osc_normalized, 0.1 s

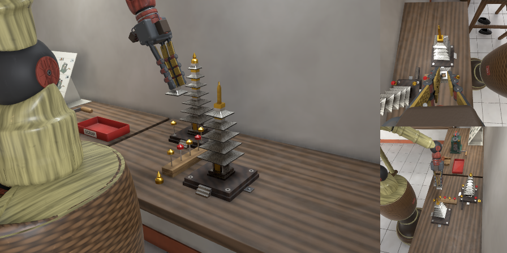R 478 40 287, 3 -40 -92, -100 -5 -1, 19. Base. Camera -257 -604 514, 73 59 -35, 61 -79 -5

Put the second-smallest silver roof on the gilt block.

[0.006, -0.093, 0.113, -0.003, 0.001, -0.009, 1.00, 0.000, 0.000, 0.000]
